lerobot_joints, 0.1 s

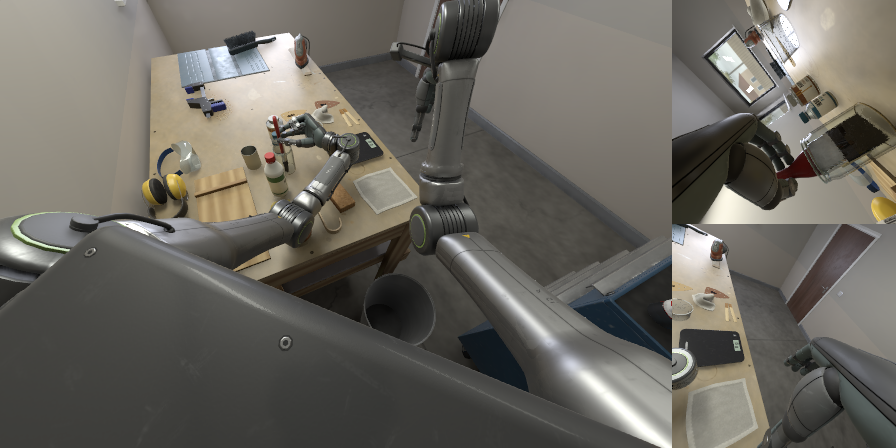R joints 61 -15 93 162 115 -165, 709 22 305, 0 0 -100, 100 0 0, 114, tips 18 -13 147, 25 124 148, 5 125 149, -15 125 145, -33 123 122. L joints 40 4 61 -85 -92 -7, 694 456 151, -50 86 1, -86 -50 -4, 17, tips 18 -36 148, 28 -71 149, 8 -71 149, -12 -51 67, -26 -50 61. Torso joints 838. Camera 123 27 653, 50 20 -84, 36 -93 0
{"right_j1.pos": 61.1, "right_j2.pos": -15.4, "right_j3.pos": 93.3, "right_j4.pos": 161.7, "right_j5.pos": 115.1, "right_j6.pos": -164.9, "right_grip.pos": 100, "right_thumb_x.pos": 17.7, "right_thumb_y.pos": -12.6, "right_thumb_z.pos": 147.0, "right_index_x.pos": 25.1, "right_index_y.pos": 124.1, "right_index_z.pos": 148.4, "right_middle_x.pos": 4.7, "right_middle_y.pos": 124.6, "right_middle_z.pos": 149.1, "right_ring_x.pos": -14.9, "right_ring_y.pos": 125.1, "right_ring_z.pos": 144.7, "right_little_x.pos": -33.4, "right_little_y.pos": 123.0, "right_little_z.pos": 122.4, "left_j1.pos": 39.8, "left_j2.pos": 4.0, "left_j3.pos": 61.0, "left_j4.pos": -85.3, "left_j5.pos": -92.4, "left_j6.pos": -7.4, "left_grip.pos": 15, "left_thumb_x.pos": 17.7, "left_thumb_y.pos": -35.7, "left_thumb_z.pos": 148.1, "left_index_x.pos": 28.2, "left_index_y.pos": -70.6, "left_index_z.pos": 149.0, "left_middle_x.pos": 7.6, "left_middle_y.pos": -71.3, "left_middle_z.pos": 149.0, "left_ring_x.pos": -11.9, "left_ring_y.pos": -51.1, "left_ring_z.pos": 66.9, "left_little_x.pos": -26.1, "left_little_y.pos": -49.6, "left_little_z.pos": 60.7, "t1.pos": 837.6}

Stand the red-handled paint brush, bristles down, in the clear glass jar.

{"right_j1.pos": 61.1, "right_j2.pos": -15.4, "right_j3.pos": 93.3, "right_j4.pos": 161.7, "right_j5.pos": 115.1, "right_j6.pos": -164.9, "right_grip.pos": 100, "right_thumb_x.pos": 17.7, "right_thumb_y.pos": -12.6, "right_thumb_z.pos": 147.0, "right_index_x.pos": 25.1, "right_index_y.pos": 124.1, "right_index_z.pos": 148.4, "right_middle_x.pos": 4.7, "right_middle_y.pos": 124.6, "right_middle_z.pos": 149.1, "right_ring_x.pos": -14.9, "right_ring_y.pos": 125.1, "right_ring_z.pos": 144.7, "right_little_x.pos": -33.4, "right_little_y.pos": 122.9, "right_little_z.pos": 122.4, "left_j1.pos": 40.1, "left_j2.pos": 3.9, "left_j3.pos": 60.6, "left_j4.pos": -85.3, "left_j5.pos": -92.5, "left_j6.pos": -7.2, "left_grip.pos": 4, "left_thumb_x.pos": 17.7, "left_thumb_y.pos": -34.7, "left_thumb_z.pos": 148.1, "left_index_x.pos": 28.2, "left_index_y.pos": -71.6, "left_index_z.pos": 149.0, "left_middle_x.pos": 6.6, "left_middle_y.pos": -71.3, "left_middle_z.pos": 148.9, "left_ring_x.pos": -12.0, "left_ring_y.pos": -51.4, "left_ring_z.pos": 66.8, "left_little_x.pos": -25.3, "left_little_y.pos": -48.8, "left_little_z.pos": 61.1, "t1.pos": 837.6}
